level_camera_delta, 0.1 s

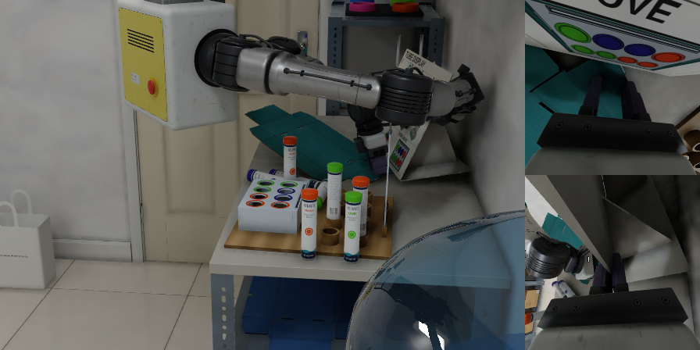R 430 483 1806, -23 52 82, 93 36 3, 5. L 310 644 1859, 24 97 2, 13 -2 -99, 34. Base. Camera 1528, 0 34 94, 100 0 0

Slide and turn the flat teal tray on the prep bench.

R479498501501499492498 L499521505502499498501 B500500500
